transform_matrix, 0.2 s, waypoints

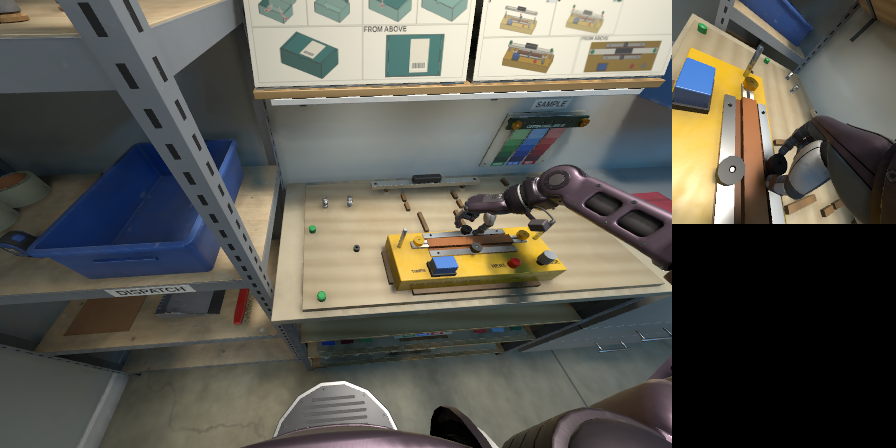R 478 -371 104, 0 0 -100, 64 77 0, 18, tips 12 18 104, 14 59 105, 6 38 58, -9 35 52, -18 34 47. Base. Camera 129 -9 546, 66 -4 -75, -7 -100 0
matrix: -0.769 0.639 0.003 0.478 0.639 0.769 -0.003 -0.371 -0.004 0.000 -1.000 0.104; gripper: 0.018; thumb: 0.012 0.018 0.104; index: 0.014 0.059 0.105; middle: 0.006 0.038 0.058; ring: -0.009 0.035 0.052; little: -0.018 0.034 0.047
base: 0.000 0.000 0.000

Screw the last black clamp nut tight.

matrix: -0.769 0.639 0.002 0.478 0.639 0.769 -0.003 -0.371 -0.004 0.000 -1.000 0.104; gripper: 0.010; thumb: -0.002 0.024 0.104; index: 0.027 0.053 0.105; little: -0.018 0.034 0.048
